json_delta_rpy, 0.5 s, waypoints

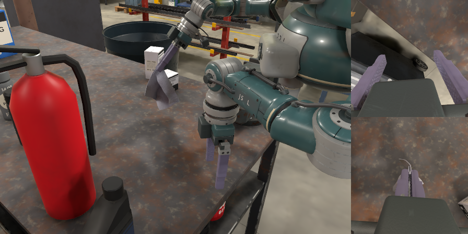R 406 -282 1094, 60 6 -80, 11 -99 0, 3. L 317 134 1011, 0 0 -100, 0 -100 0, 80. Camera 467 591 1440, -11 -84 -53, -99 13 1

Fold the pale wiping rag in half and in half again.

{"right": {"position": {"x": -6.7, "y": 75.2, "z": -2.5}, "rotation": {"roll": -0.3, "pitch": 3.2, "yaw": -4.9}, "grip": 0.07}, "left": {"position": {"x": -0.2, "y": -0.1, "z": 0.0}}}
